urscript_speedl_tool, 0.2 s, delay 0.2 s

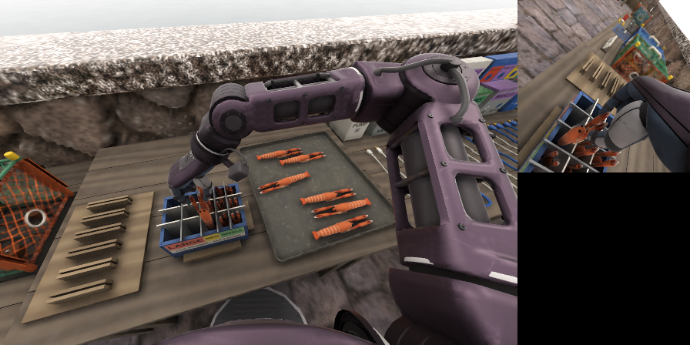R -129 310 189, 0 100 -3, -97 -1 -23, 13, tips 13 22 105, 13 58 105, 5 37 57, -8 34 51, -18 34 47. Base. Head -1 50. Camera 522, 0 77 64, 100 0 0

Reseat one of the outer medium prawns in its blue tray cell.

speedl(in_tool([-0.005, -0.001, 0.107, -0.02, 0.07, 0.00]), a=5)
rq_move(255)
set_thumb([0.000, 0.000, 0.000])
set_index([0.000, 0.000, 0.000])
set_middle([0.000, 0.000, 0.000])
set_ring([0.000, 0.000, 0.000])
set_little([0.000, 0.000, 0.000])
set_base([0.000, 0.000, 0.00])
set_head([0.00, 0.00])
